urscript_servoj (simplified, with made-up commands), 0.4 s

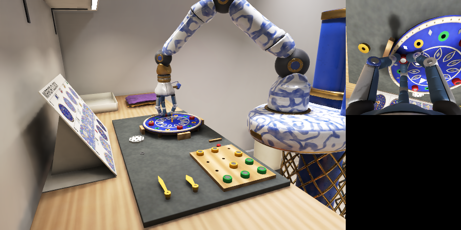R joints 34 40 -6 95 5 44 -129, 453 -308 875, 1 -1 -100, 6 100 -1, 13, tips 0 -15 145, 13 8 145, -11 8 145. Torso joints 532. Base. Camera 741 656 1176, -30 -91 -29, -94 33 -4
servoj([0.5881, 0.6966, -0.1046, 1.6621, 0.0937, 0.7763, -2.2428])
rq_move(231)
set_thumb([0.000, -0.015, 0.145])
set_index([0.013, 0.008, 0.145])
set_middle([-0.011, 0.008, 0.145])
set_torso([0.532])
set_base([0.000, 0.000, 0.0000])

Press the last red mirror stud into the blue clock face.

servoj([0.5908, 0.6907, -0.1013, 1.6649, 0.0929, 0.7867, -2.2424])
rq_move(224)
set_thumb([0.000, -0.018, 0.145])
set_index([0.014, 0.009, 0.145])
set_middle([-0.013, 0.009, 0.145])
